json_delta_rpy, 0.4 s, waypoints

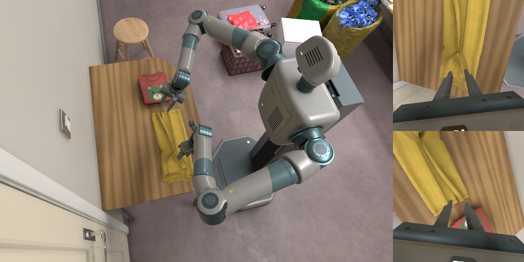R 546 -298 96, 35 0 -94, 78 -55 30, 38. L 509 6 105, 30 -2 -95, -93 -24 -28, 36. Base. Camera 653 443 1387, -17 -39 -90, -97 24 8

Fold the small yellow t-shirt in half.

{"right": {"position": {"x": -6.5, "y": 6.7, "z": -5.8}, "rotation": {"roll": 5.1, "pitch": 11.2, "yaw": -26.0}}, "left": {"position": {"x": 55.9, "y": 26.4, "z": -7.8}, "rotation": {"roll": 0.8, "pitch": 9.7, "yaw": -8.6}, "grip": 0.24}}
